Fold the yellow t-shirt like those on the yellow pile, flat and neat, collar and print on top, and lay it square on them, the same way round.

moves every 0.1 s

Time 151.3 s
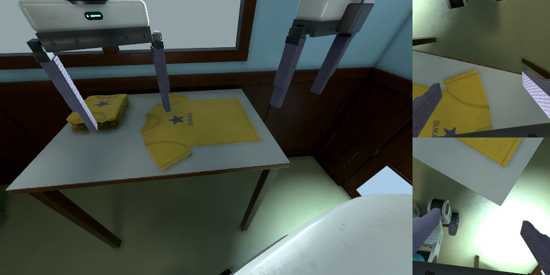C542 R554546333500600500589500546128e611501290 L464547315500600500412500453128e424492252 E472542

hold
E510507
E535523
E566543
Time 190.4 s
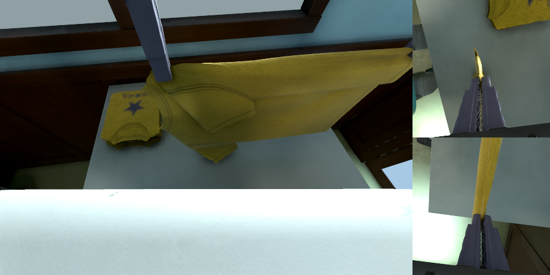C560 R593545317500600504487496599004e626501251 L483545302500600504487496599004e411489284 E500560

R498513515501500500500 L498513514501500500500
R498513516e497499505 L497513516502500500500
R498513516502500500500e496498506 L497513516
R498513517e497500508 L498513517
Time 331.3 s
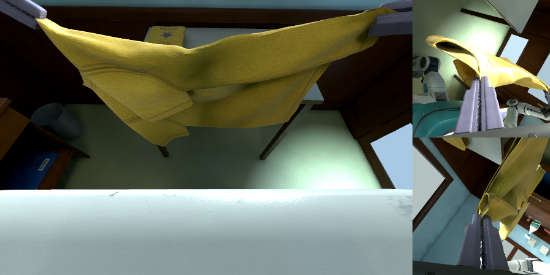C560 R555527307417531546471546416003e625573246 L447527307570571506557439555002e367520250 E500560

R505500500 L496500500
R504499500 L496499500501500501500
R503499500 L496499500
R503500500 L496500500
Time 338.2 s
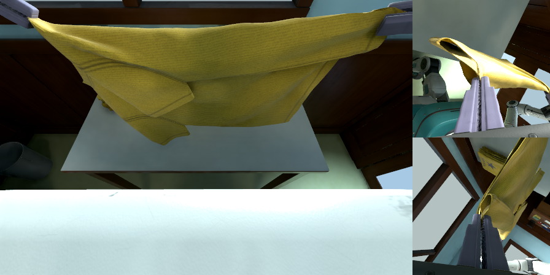C560 R557527307417531546471547416003e625574245 L445527307570571507557438555002e366521249 E500560

hold
hold
R505502500500499500500 L504502499
R510505500500498501500 L509504498499500499500
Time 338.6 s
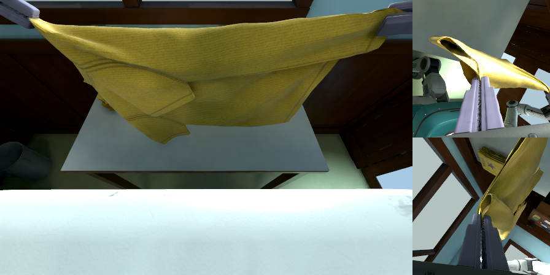C560 R558527307417531545472547416003e625574245 L445527307570571507557438555002e366521249 E500560

R513506500 L511506498
R513507500 L511507499
R511508500 L511508499
R511510500 L511510500
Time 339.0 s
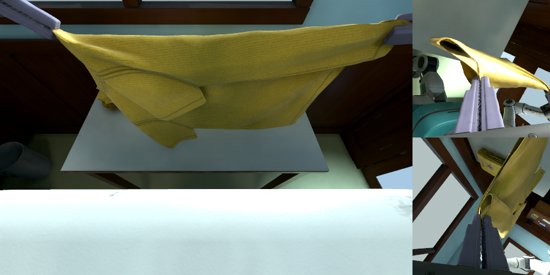C560 R563530307416530544472547416003e623578244 L450530306571570506556439555002e366522250 E500560

R510511501 L510511501
R509513502 L509513502
R508516505 L508515505
R507517507 L507517508
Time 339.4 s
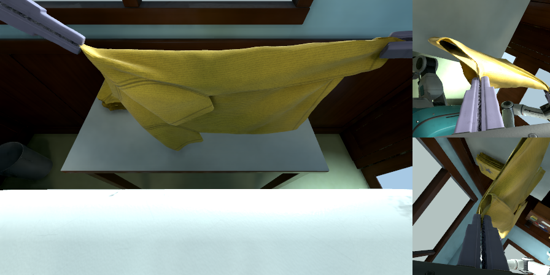C560 R567536308416530544472547416003e620582242 L455536308571570506556438555002e366523250 E500560

R505516509 L504517509
R502516510 L502515510
R501515512 L501515512
R501515514 L500515514
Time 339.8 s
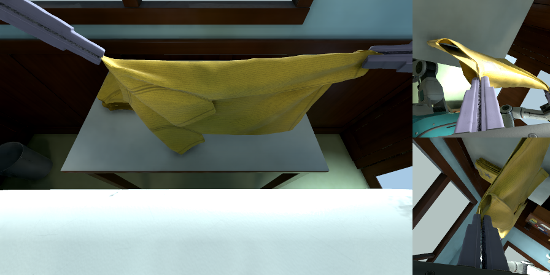C560 R569543312416530544473547416003e617586242 L456543312571570506556438555002e367524252 E500560

R500514515 L500515516
R500514517 L500515517
R501514519 L500514518e503499508
R501514520 L500514519e504497509
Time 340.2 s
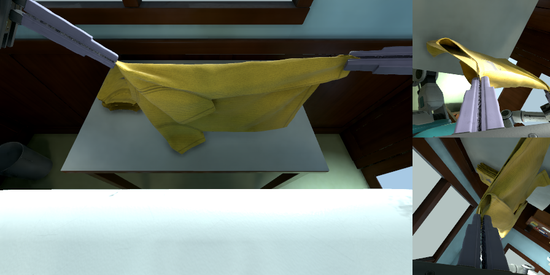C560 R569550320415530544473547416003e616587243 L456550320571570506556438555002e368525256 E500560

R501513520 L500513520
R500513520 L500513521
R500513520 L500514521
R500513520 L500514520
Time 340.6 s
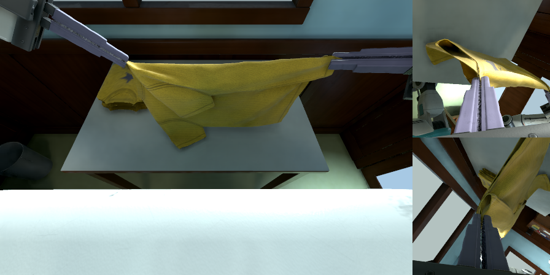C560 R569556329415530544473547416003e614587246 L456556329571570506556439555002e371525262 E500560

R501513519 L500514519
R501513518 L499514519
R500514518 L499513518
R500513519 L500513518
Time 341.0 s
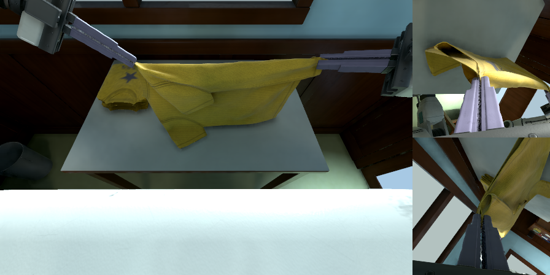C560 R569562337415530544473547416003e613588250 L456562337571570506556438555002e374526268 E500560

R500512518 L500513518
R500512518 L500512518e507499510
R500512517 L500512517
R500512516 L500511517
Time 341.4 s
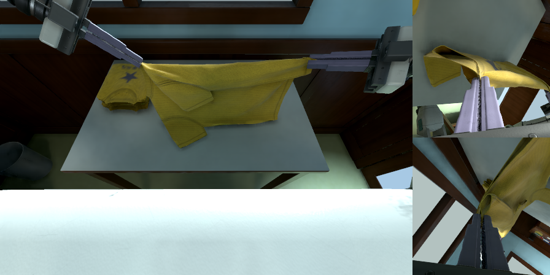C560 R569567345415530544473547416003e611587254 L456568345571570506556438555002e377527273 E500560

R500511516 L500512516
R500510516 L499511516
R500510515 L499510516
R501509515 L500509515
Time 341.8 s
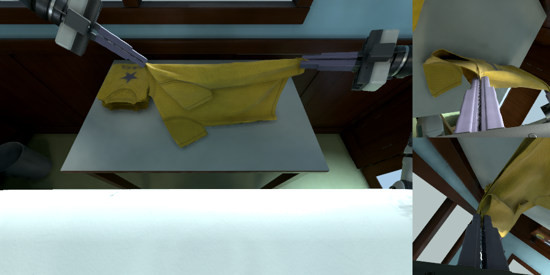C560 R569572352415530544473547416003e609587258 L456573352571570506556438555002e381529279 E500560

R501509514 L500509514
R500508513 L500509513
R500508512e493499509 L500508512
R500507511 L500507511
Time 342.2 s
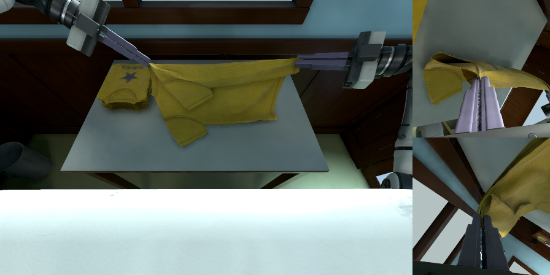C560 R569576358416530544473547416003e607586262 L456577358571570506556438555002e385531283 E500560

R500507510 L500507510
R500506509 L499506509
R500503505 L500503505
hold
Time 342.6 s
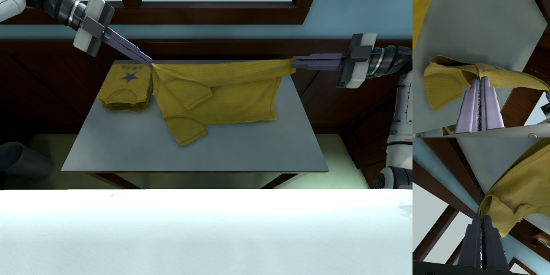C560 R569579362416530544472547416003e606585265 L456579362571570506556438555002e388532285 E500560

L500500500
hold
hold
hold
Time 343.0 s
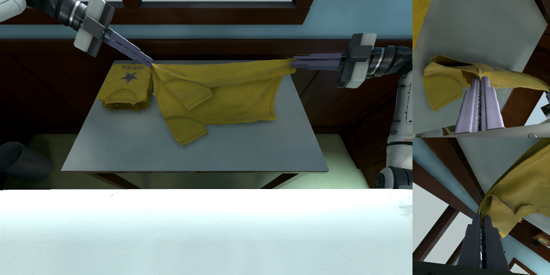C560 R569578362416530544472547416003e606585265 L456580362571570506556438555002e388532285 E500560

hold
hold
hold
hold
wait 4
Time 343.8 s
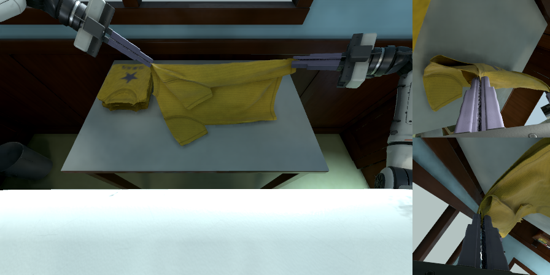C560 R569578362416530544472547416003e606585265 L456580362571570506556438555002e388532286 E500560

R501501501 L499500496501500500500
R500502503500500499500 L499502491
R499503504 L499503489
R499505504500500499500 L499504488
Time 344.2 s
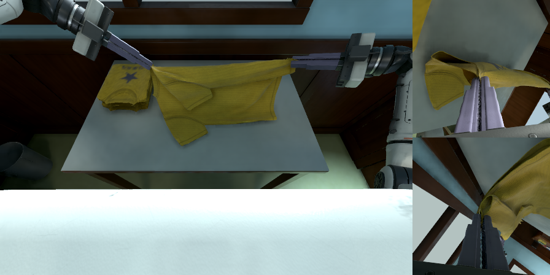C560 R569579363416531544473547416003e606585266 L456580359571570507556438554002e385532283 E500560

R500506502500500499500 L500505486501500500500e490498490
R500506500500500498500 L500506485
R500506497 L501507484
R500507496500499499500 L501508483500501500500
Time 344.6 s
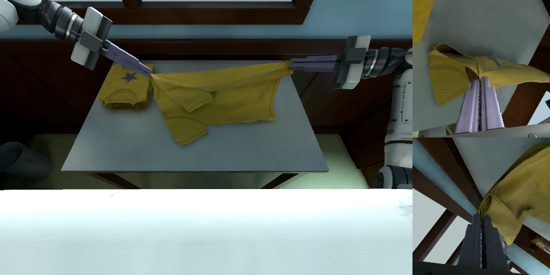C560 R569582363417533544474547416003e606585265 L456583352571570508556437554002e380533278 E500560

R501508493500499498500 L501508483501501500500
R501509490 L502509483
R501510487500500498500 L502511483501501500500
R501511485 L501512484
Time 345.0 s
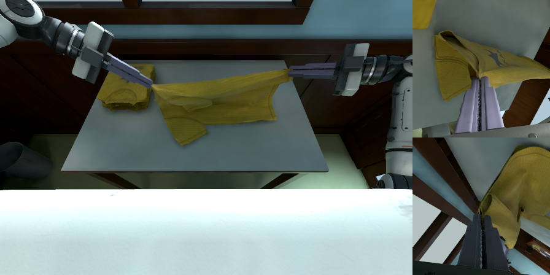C560 R569586359417535544476548416003e606588261 L457587345571570508557436552002e376534272 E500560

R501512485500499498500 L501512484501501500500
R502512485500499498500 L501512484
R502513485500499498500 L501513485501501499500
R501513485500499498500 L501513486e494500491
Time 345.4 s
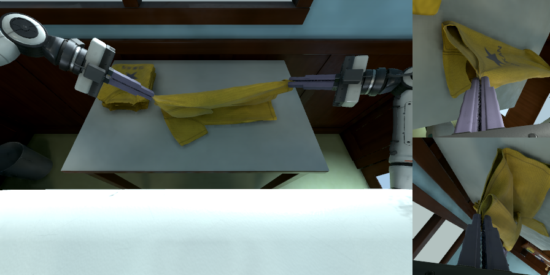C560 R570592352418537543477549416003e608590254 L458593338571570509557435550002e373536267 E500560

R501513486500500498500 L501514486501500500500
R501514487500500498500 L501513487501500500500
R501514488500499498500e497505489 L501513488501501500500
R502513490500499498500 L501513490
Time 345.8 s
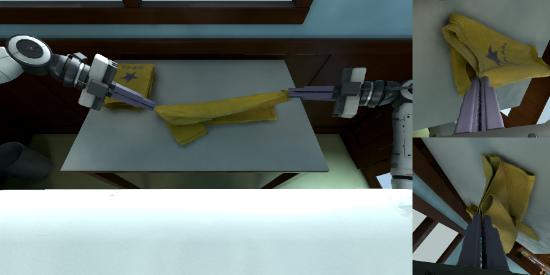C560 R570597346419539543479550416003e607593248 L458598332571569509557434549002e371537263 E500560

R501513491500499498500 L501513491501501500500
R501512491500500498500 L501511491
R501511492500500498500 L501510492501500500500
R501509494 L500508495
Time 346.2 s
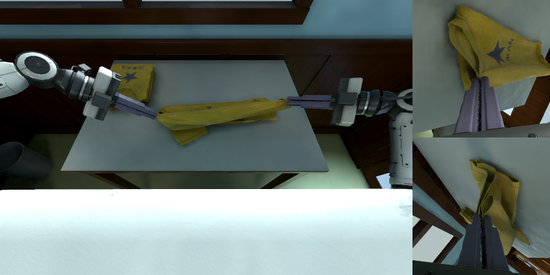C560 R571603343420542543481550416003e607595243 L459604328572569510558433547002e370538261 E500560

L500505497
R500502499
hold
R500500500
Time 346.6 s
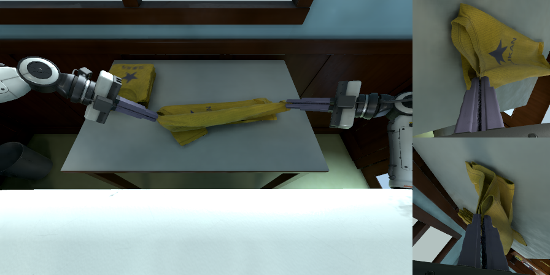C560 R571604342420542543481550416003e607595242 L459605327572569510558433547002e369539261 E500560

hold
L500500500
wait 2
R500503497500500499500 L501503497501501500500
R501507494501500498500 L501507494
R501509492501500497500 L501510491501501500500
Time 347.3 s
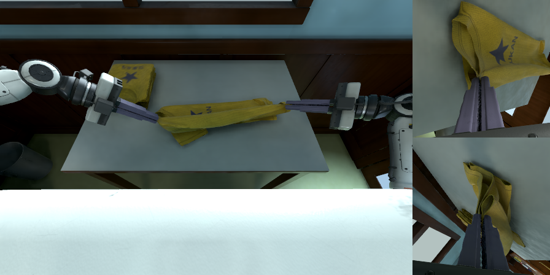C560 R571606341421543543482551416003e607595240 L459607326572569510558433546002e369539260 E500560

R501510490500499497500 L501511489501501501500
R502511487500499497500 L501511489501501500500
R502512486 L501512489502501500500
R501512486500500498500 L502513487
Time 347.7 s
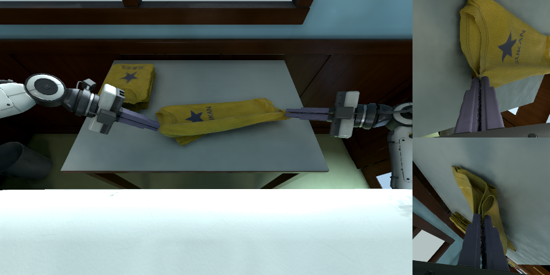C560 R572611335422546543484552416003e607596235 L460612321572569510559432544002e368541258 E500560

R502513485500499497500 L501512487501501500500
R502513485 L501512487501501500500
R501512485500500498500e495504486 L501512487
R501511485 L501511488501500500500
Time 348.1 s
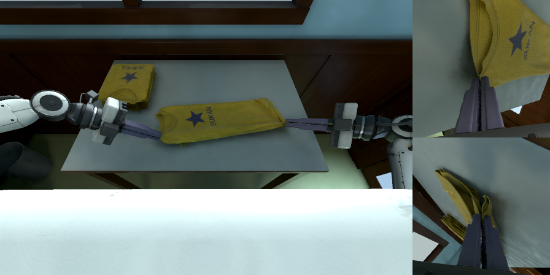C560 R572616329424548543486553416003e606598228 L460617315572569511560432542002e367542255 E500560

R501511486499499499500 L500510489
R501509488499499499500 L501509490
R501507491 L501507492
R500504495 L500504496500501500500
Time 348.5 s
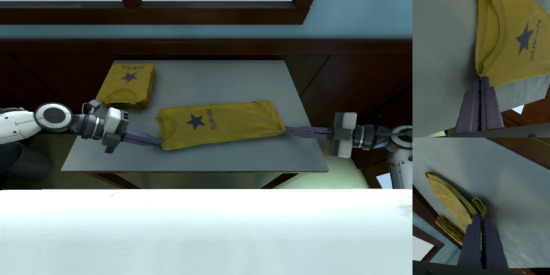C560 R573620323424550542487552416003e605598223 L461621311572569511559431542002e367543253 E500560

R500502498
L500500500
hold
hold
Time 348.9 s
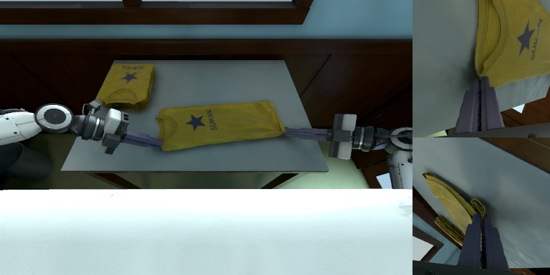C560 R573621323424550542487552416003e605598222 L460622311572569511560431541002e367543253 E500560

R500500500501500500510 L500499500501500500510
R500500500501500500513 L500499500501500500514
R500499500 L500499500500500500500
R500499500500500500515 L500499500500500500514
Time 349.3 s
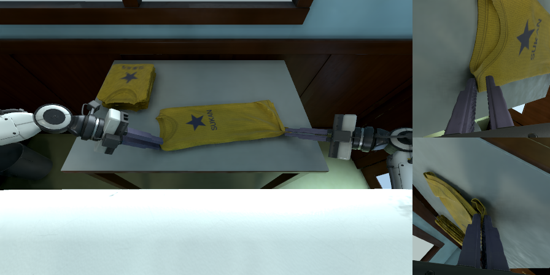C560 R573621323424549543487553416013e605598222 L460621311572569511560431541018e367543253 E500560

R500499500 L500499500
R501499500 L499498500
R504498499 L496497500
R508497497 L493496499
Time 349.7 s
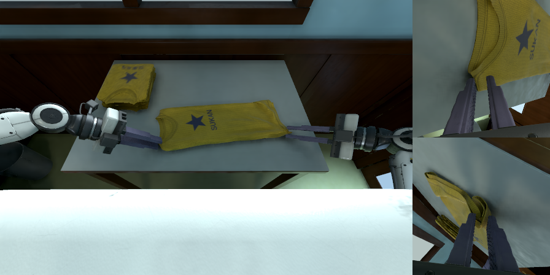C560 R574620322424549543487553416018e605598222 L459620311572569511560431541018e366543252 E500560

R512495494 L489493499
R515492493 L485491498
R517490492 L483489497
R518489490 L484487498
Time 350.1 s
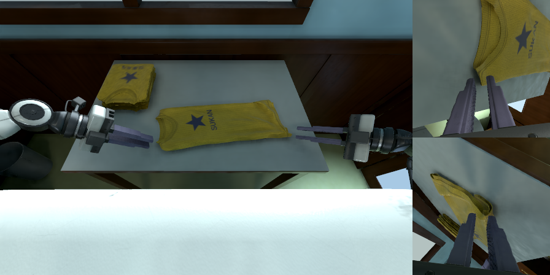C560 R581616319424549543487553416018e608596220 L453616310572569512560431541018e364541246 E500560

R517489490 L485486498
R516489492 L485487498
R509494495 L491491499
R503498498
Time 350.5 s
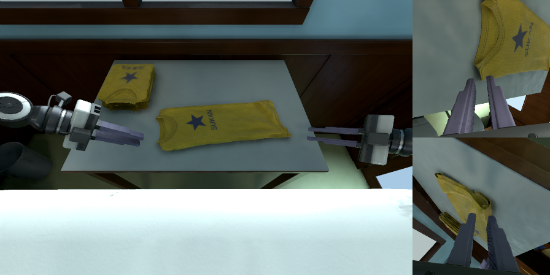C560 R586613316424549543487553416018e611593218 L448611309572569512560431541018e363539241 E500560

hold
hold
R497493501499500501507 L501495502499501503504
R493485502499500502514 L503489504498503507509
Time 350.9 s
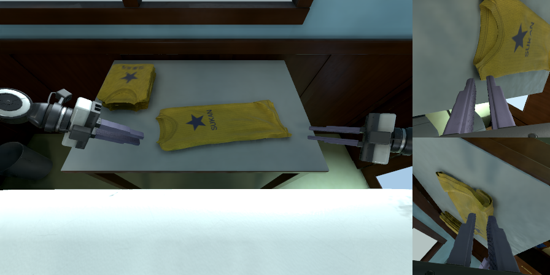C560 R585610316424549542487552416018e611593219 L448610310570571510562433541018e363539242 E500560

R491479503500500503500 L505484506497504509500
R490476503500500504522e499502505 L505481507497504511514
R489473503500500505500 L504479508497504512500e506491526
R488471504500500506529 L505478509497504513504e509488531
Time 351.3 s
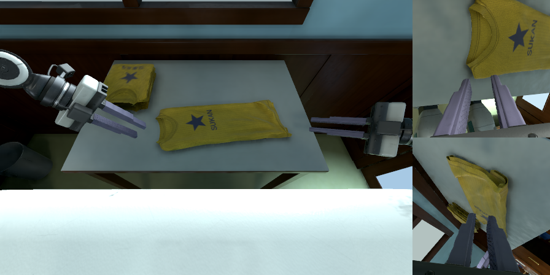C560 R581599318421544542483551416020e611593221 L450601313557582502575447539036e366537251 E500560

R488469504500501506500 L505477509497505514500e513487533
R488470504499501505525 L505476509497505514505e515485534
R488469503500500505500 L505475509497505513500
R488470503500500506507 L505476509497505513504
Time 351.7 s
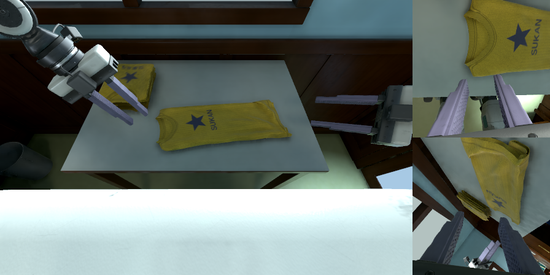C560 R575585319418538543479549415062e613592224 L452590317538592495587466535045e372530266 E500560

R489472503500500506500 L505478508497505512500
R490475503500500505508 L505480507497505511505
R492478503500500504500 L504483507498504510500
R493483502500500503500 L503486506498503508500
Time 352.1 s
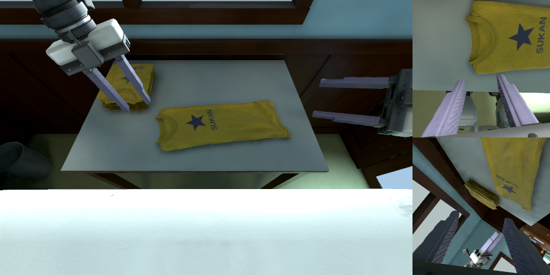C560 R571575320416533543475547415070e614591228 L454582320522597489594482530050e382523278 E500560

R496490501 L501492503499501504500
hold
hold
hold
hold
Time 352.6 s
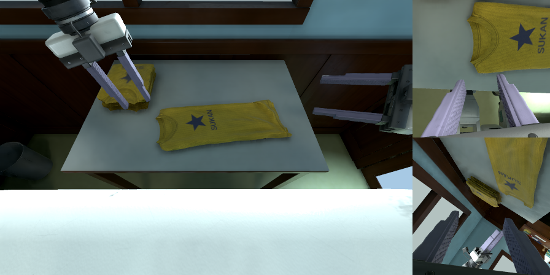C560 R571573321415532543475547415070e615590229 L454580321520597489594484529050e384521280 E500560

R500500500 L500500500
R499500500
R497498500500500501500
R493495500499499503500
R488492499498497505500e501499504
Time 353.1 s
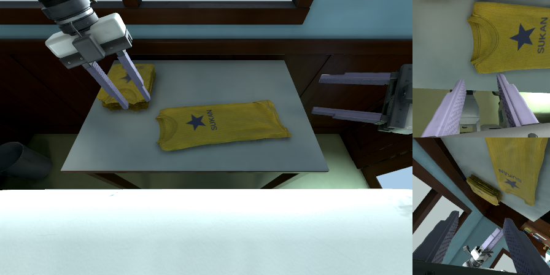C560 R569572321414530542474546415070e614591229 L454580321520597489594484529050e384521280 E500560

R483488499498496507500e503497504
R479485498497496508500e503497505
R475482496495495510500e502498506
R471479494494494512500e502497507
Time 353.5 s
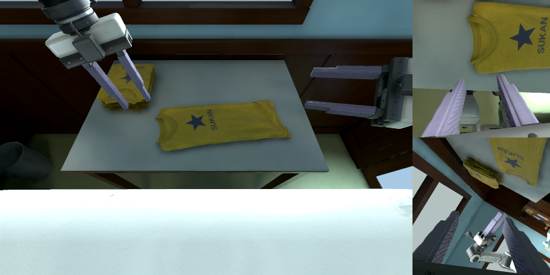C560 R560566320409521535475538411070e616589231 L454580321520597489594484529050e384521280 E500560

R469476493493493514500e503496508
R468473491490492515500e503496510
R467471489487491516500e503495511
R467470487485490517500e504494510
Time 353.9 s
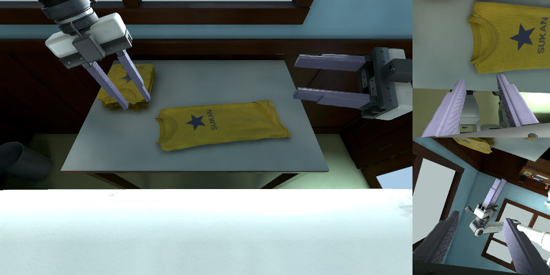C560 R545554316402505521480518404070e617587236 L454580321520597489594484529050e384521280 E500560

R468469486482489518500e504493511
R470469486478488518500e504493511
R472469486475487518500e505492511
R474471488471487517500e505491511
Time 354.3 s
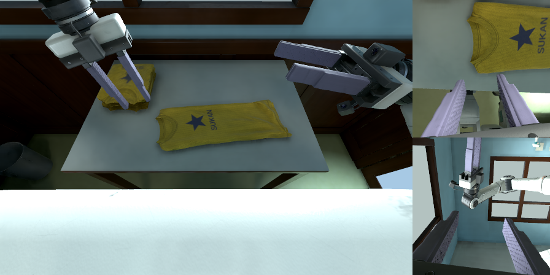C560 R531540309402481505499482402070e619583241 L454580321520597489594484529050e384521280 E500560

R477473492467487516500e505490510
R479477496463486515500e505489510
R481483501460486514500e506489510
R482489507457487512500e506488509 Le501497500
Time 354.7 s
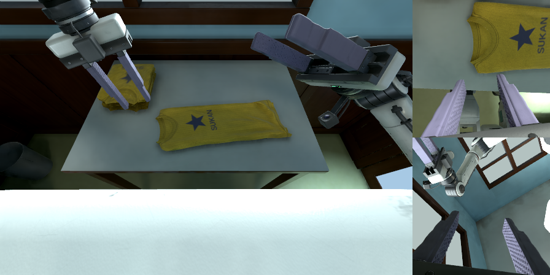C560 R521530308408460501528435429070e622578246 L454580321520597489594484529050e384521280 E500560

R482495513453487510500e506487509
R482501520450488509500e506485510
R481507528447489508500e505484513
R478512534444491506500e503483517
